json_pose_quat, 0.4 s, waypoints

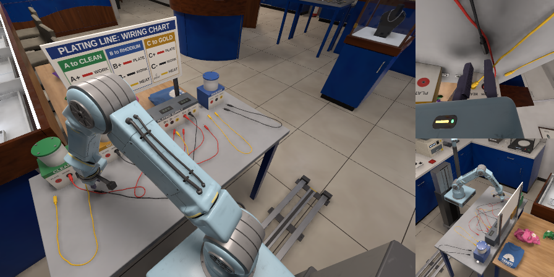R 576 229 56, 20 18 -96, -65 76 1, 22. Base. Camera 1 132 715, 52 -45 -73, -65 -76 0
{"arm": {"position": [0.576, 0.229, 0.056], "rotation": [0.125, -0.345, 0.929, 0.050], "gripper": 0.022}, "base": [0.000, 0.000, 0.000]}

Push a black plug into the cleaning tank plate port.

{"arm": {"position": [0.593, 0.233, 0.033], "rotation": [0.125, -0.344, 0.929, 0.050]}}
